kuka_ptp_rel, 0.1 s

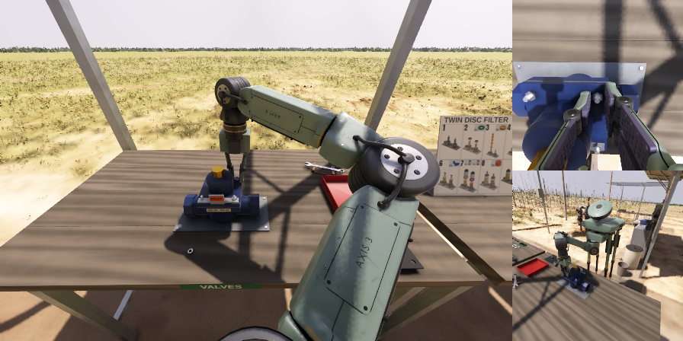R joints 48 115 -75 97 -60 100 55, 688 58 132, -3 3 -100, 0 -100 -3, 18. Torso joints 558. Base. Camera 244 -1 464, 81 -1 -58, -1 -100 0

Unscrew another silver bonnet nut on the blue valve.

; hold
